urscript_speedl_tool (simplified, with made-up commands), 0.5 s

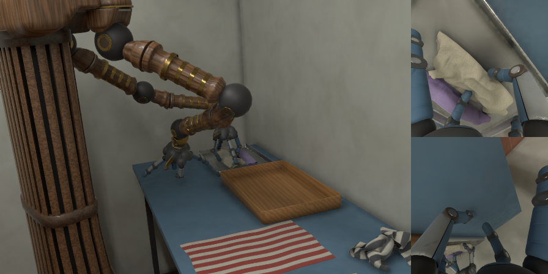R -186 635 1800, -19 82 54, -27 -57 77, 25, tips 0 -22 179, 146 0 158, 0 22 178, -146 0 157. L 57 698 2133, 0 100 0, -96 0 -27, 60, tips 0 40 179, 146 0 158, 0 -40 179, -144 0 159. Base. Camera 725, -2 26 97, 100 8 0

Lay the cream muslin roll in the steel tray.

right: speedl(in_tool([0.000, 0.000, 0.000, 0.00, 0.00, 0.00]), a=5)
right: rq_move(223)
right: set_thumb([0.000, 0.000, 0.000])
right: set_index([0.000, 0.000, 0.000])
right: set_middle([0.000, 0.000, 0.000])
right: set_ring([0.000, 0.000, 0.000])
left: speedl(in_tool([0.000, 0.000, 0.004, 0.00, 0.00, 0.00]), a=5)
left: rq_move(181)
left: set_thumb([0.000, -0.006, 0.000])
left: set_index([0.000, 0.000, 0.000])
left: set_middle([0.000, 0.006, 0.000])
left: set_ring([0.000, 0.000, 0.000])
set_base([0.000, 0.000, 0.000])
